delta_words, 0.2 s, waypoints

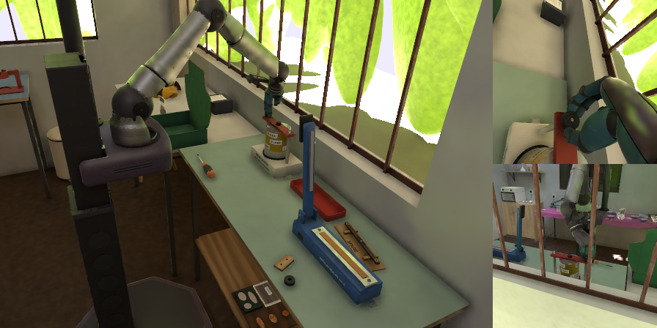R 112 604 1483, 0 100 0, -2 0 100, 21, tips 12 29 124, 23 65 125, 6 64 124, -9 40 61, -21 40 56. Base. Camera 803, 2 50 87, 100 -3 0

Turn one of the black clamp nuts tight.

R left 1 up 1 cw 33 close 14t506521494i499491497m500493497r500500498l500500498 B500500500
